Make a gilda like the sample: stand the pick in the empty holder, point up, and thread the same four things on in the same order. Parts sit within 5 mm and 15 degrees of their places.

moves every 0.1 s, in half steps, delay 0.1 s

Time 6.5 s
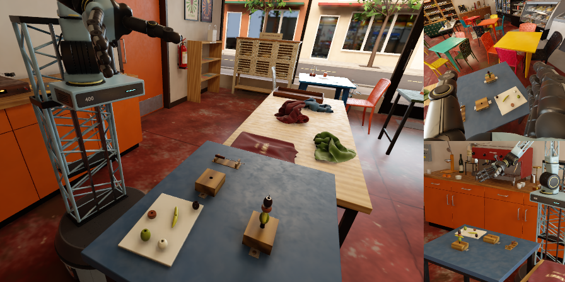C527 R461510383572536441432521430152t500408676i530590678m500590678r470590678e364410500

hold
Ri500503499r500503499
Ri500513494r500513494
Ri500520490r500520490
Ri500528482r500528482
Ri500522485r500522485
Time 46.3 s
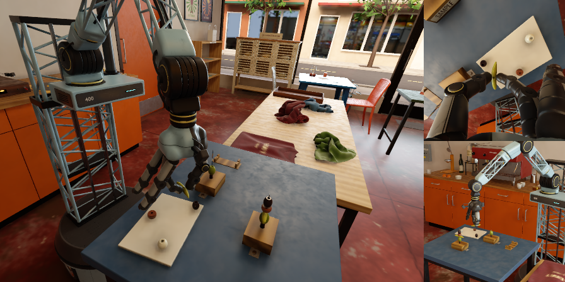C527 R487590367500600500418500442008t500483676i530612667m500514678r470611668e436453446

R516480526500446500500i500503498r500503498
R516480526500446500500t500505499i500502499
R516480526500448500500m500494498
R514482525500448500500
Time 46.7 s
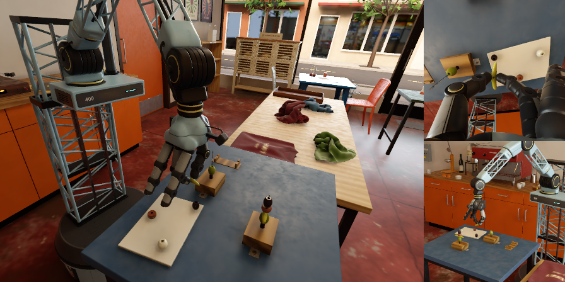C527 R490587372500600500443500417007t500483676i530614666m500513678r470613667e433450447

R516482526500448500500
R516482526500448500500i500499501e480486496
R516482526500448500500
R514482525501448499500
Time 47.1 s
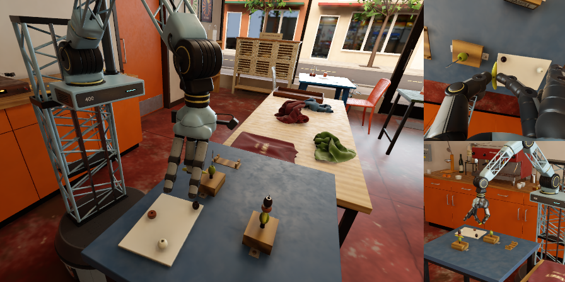C527 R494583378500600500480500402007t500483676i530614666m500513678r470614666e429447447

R516482526501448499500
R516480526500448500500
R516480526500448500500
R516482526500448500500
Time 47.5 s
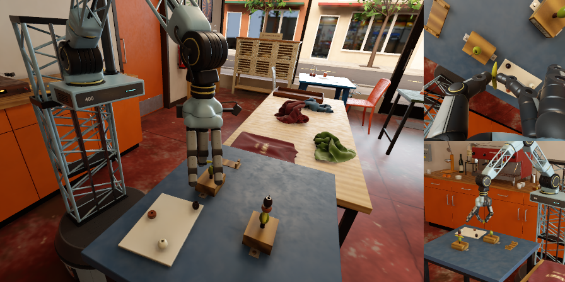C527 R498579384500600500524500403007t500483676i530613667m500513678r470614666e425444447

R514482525500448500500
R516480526500448500500
R516480526500448500500
R516482526500448500500
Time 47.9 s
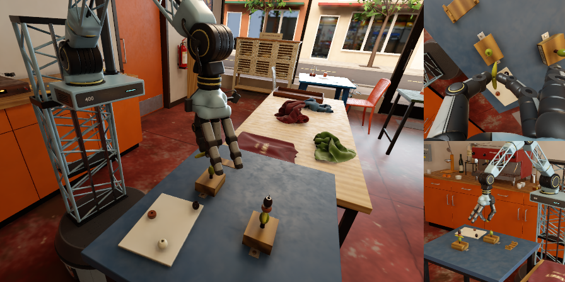C527 R501575389500600500555500417007t500483676i530613667m500513678r470614666e423443448

R514484525500448500500
R513484523501452501500
R512486522503458500500
R512492519501466499500
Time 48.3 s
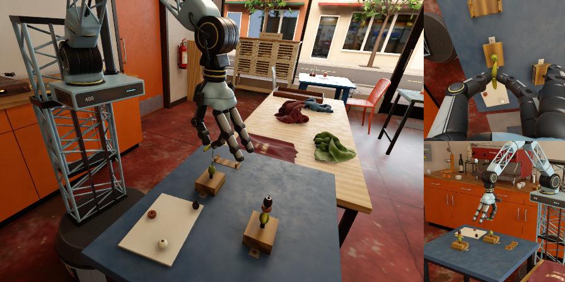C527 R504572394500600500582500443007t500483676i530613667m500513678r470614666e421441448

R509500516500474500500
R508506512500484500500
R504510507
R500508503t500504498i500501499m500495498
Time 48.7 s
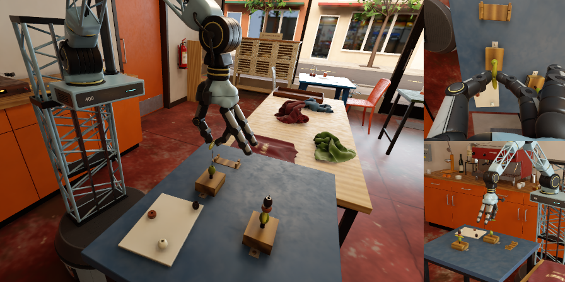C527 R506572397500600500591500458007t500483676i530613667m500513678r470614666e421441447

R500504503i500502498r500501499
R501502501i500503498
Ri500500499r500502498
Ri500498501
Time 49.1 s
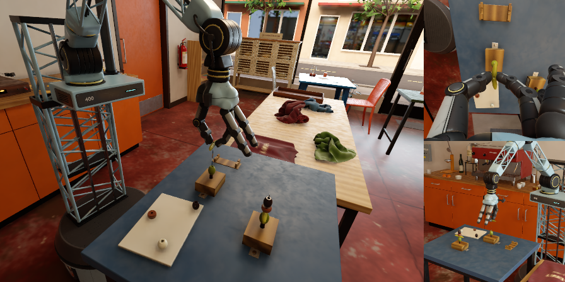C527 R506573397500600501590500457007t500483676i530615665m500514678r470612667e421442447

hold
Ri500497502
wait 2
R499504499
R499510499500502500500
R499512499500506500500
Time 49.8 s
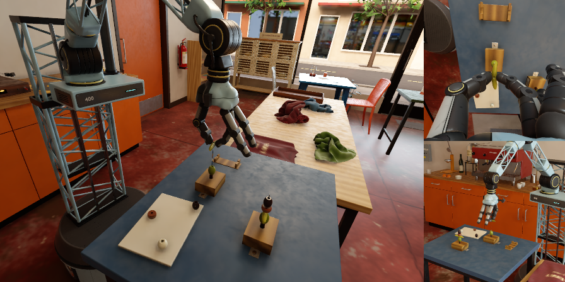C527 R506573397500600501590500457007t500483676i530610668m500514678r470611668e422442447

R499512499
R500512500
R500512500
R500510500
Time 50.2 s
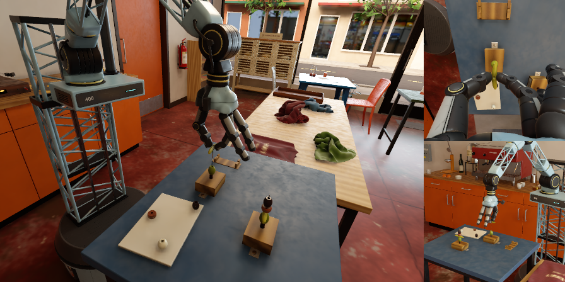C527 R506576397500600501589500455007t500483676i530610668m500514678r470611668e422443446

R499510501
R499510501
R500508500
hold
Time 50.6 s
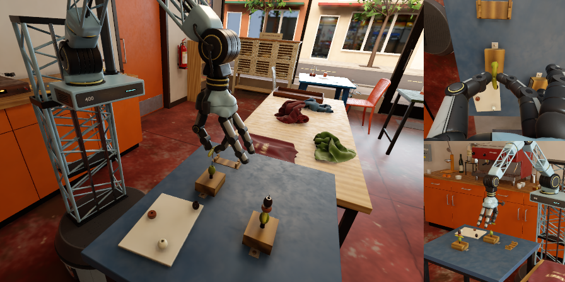C527 R506578397500600501589500455007t500483676i530610668m500514678r470611668e423444446

hold
R500512500
R500526500
R500538500
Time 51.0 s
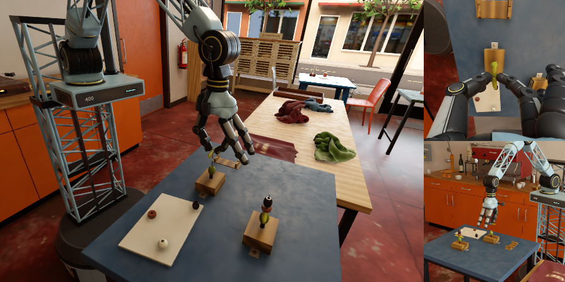C527 R506579397500600500589500455007t500483676i530610668m500514678r470611668e424444445

R500540500
R500534500
R500526500
R500520500
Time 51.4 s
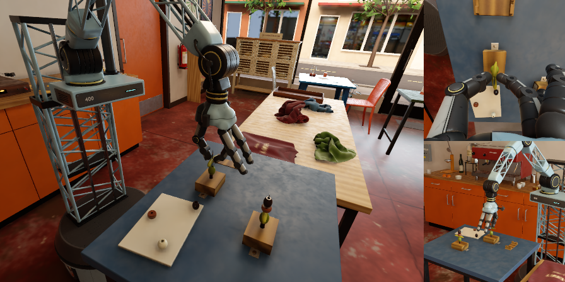C527 R506587397500600501589501455007t500483676i530610668m500514678r470611668e426447443

R500514500
hold
hold
hold
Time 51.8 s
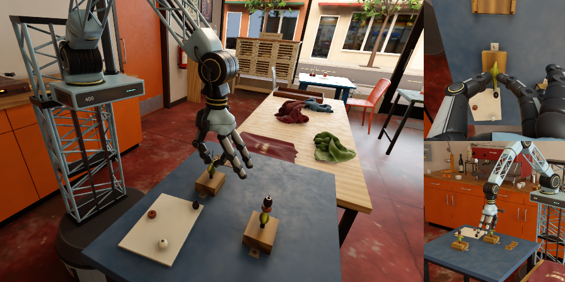C527 R506591397500600501589500455007t500483676i530610668m500514678r470611668e427449442

R499500501
Rt500503499m500496499r500504497
Rt500501500m500499500r500502499
Rt500499500m500501500r500501500
hold
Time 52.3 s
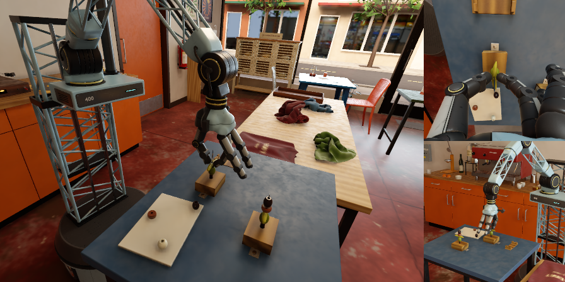C527 R506591397500600501589500455009t500483676i530610668m500515679r470612668e427449443

Rt500499500
Rt500499500m500501500
Rt500496500m500503500
Rt500493500i500505497m500507500r500505496
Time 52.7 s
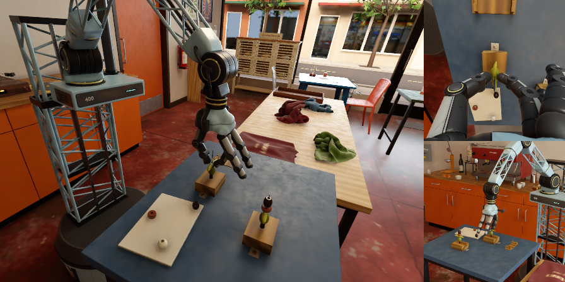C527 R506591397500600501589500455011t500481676i530610668m500516679r470611668e427449443

Ri500509493r500508494
Rt500496500i500511492r500510492
Ri500509493
Ri500506495r500508493
